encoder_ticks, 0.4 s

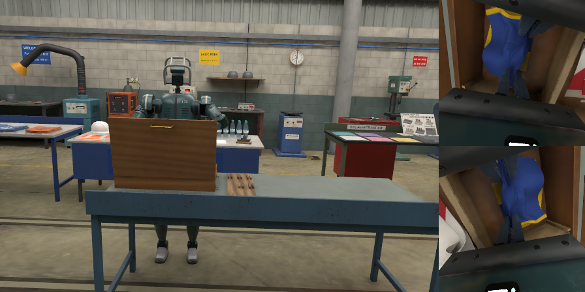R joints 44 23 -71 94 34 -77 -21, 473 -47 38, 32 11 -94, 95 -9 31, 4. L joints 80 21 -116 91 58 -48 -9, 487 39 41, 31 -17 -94, -94 9 -33, 11. Torso joints 482. Base. Camera 2490 272 663, -98 2 -20, 1 100 3
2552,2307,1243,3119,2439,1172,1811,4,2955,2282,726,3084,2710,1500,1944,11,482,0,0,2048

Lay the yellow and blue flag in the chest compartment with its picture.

2539,2307,1244,3107,2468,1174,1802,5,2946,2273,714,3067,2756,1512,1920,8,485,0,0,2048
